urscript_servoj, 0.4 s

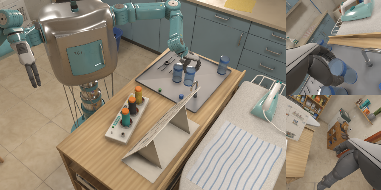R joints 107 53 -52 109 81 -111 49, 442 -273 443, 0 0 -100, 100 0 0, 96, tips 15 -12 123, 21 106 124, 4 106 125. L joints 94 81 -98 112 54 -99 117, 399 520 145, 1 0 -100, -7 -100 0, 50, tips 15 -15 124, 24 -79 126, 7 -80 125. Torso joints 365. Base. Camera 1342 -221 1142, -63 29 -72, 43 90 0
servoj([1.8656, 0.9190, -0.9004, 1.8940, 1.4122, -1.9438, 0.8555]) # right
rq_move(0) # right
set_thumb([0.015, -0.012, 0.123]) # right
set_index([0.021, 0.106, 0.124]) # right
set_middle([0.004, 0.106, 0.125]) # right
servoj([1.6472, 1.4177, -1.7144, 1.9549, 0.9354, -1.7234, 2.0392]) # left
rq_move(121) # left
set_thumb([0.015, -0.015, 0.124]) # left
set_index([0.024, -0.079, 0.126]) # left
set_middle([0.007, -0.080, 0.125]) # left
set_torso([0.365])
set_base([0.000, 0.000, 0.0000])

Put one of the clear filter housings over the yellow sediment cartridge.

servoj([1.7590, 1.2698, -1.7063, 2.1597, 1.0573, -1.9259, 2.1920]) # left
rq_move(161) # left
set_thumb([0.016, -0.039, 0.120]) # left
set_index([0.023, -0.067, 0.124]) # left
set_middle([0.006, -0.068, 0.122]) # left
set_base([0.000, 0.000, 0.0001])
